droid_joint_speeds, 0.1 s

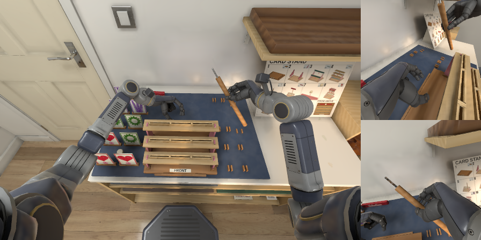R joints 64 31 -60 112 40 -66 52, 536 -192 247, 32 65 -68, 91 -40 5, 12, tips 15 34 124, 22 62 125, 4 60 125, -12 58 121, -28 58 109. L joints 25 46 -52 62 83 -72 -16, 525 16 119, -44 -47 -76, -73 68 0, 46, tips 15 -16 124, 23 -77 125, 7 -77 125, -10 -40 66, -22 -39 59. Torso joints 632. Base. Head 0 54. Camera 106 0 683, 58 0 -81, 0 -100 0

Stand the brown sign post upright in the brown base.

[-0.08, 0.08, 0.08, -0.26, 0.93, 0.19, -0.55, 1.00, 0.000, 0.000, 0.000, 0.000, 0.000, 0.000, 0.000, 0.000, 0.000, 0.000, 0.000, 0.000, 0.000, 0.000, 0.000, 0.00, 0.00, 0.00, 0.00, 0.00, 0.00, 0.00, 0.52, 0.000, 0.000, 0.000, 0.000, 0.000, 0.000, 0.000, 0.000, 0.000, 0.000, 0.000, 0.000, 0.000, 0.000, 0.000, 0.000, 0.000, 0.000, 0.00, 0.00, 0.00]
